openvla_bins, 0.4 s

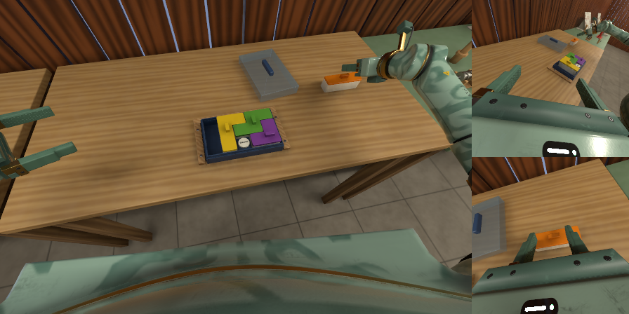R 394 -300 626, -16 -40 90, 98 -18 9, 56. L -352 -54 369, 69 -45 56, 69 64 -34, 110. Base. Camera 511, 0 -47 -88

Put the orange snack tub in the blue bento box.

128 127 137 128 128 129 131 128 128 128 128 128 128 255 128 128 128
